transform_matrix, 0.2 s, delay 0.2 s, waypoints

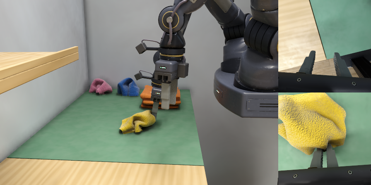R 411 11 817, 18 0 -98, 0 -100 0, 8. L 348 316 962, 5 -2 -100, -34 -94 0, 40. Base. Camera 332 1102 1192, 12 -96 -25, -99 -12 -2
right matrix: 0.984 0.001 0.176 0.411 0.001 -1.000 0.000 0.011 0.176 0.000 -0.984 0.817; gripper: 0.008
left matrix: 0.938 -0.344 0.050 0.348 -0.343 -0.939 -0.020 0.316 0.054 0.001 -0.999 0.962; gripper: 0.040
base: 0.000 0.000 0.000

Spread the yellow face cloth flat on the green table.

right matrix: 0.984 -0.003 0.176 0.411 -0.003 -1.000 -0.001 0.011 0.176 0.000 -0.984 0.817; gripper: 0.022
left matrix: 0.938 -0.344 0.050 0.347 -0.343 -0.939 -0.020 0.316 0.054 0.001 -0.999 0.962
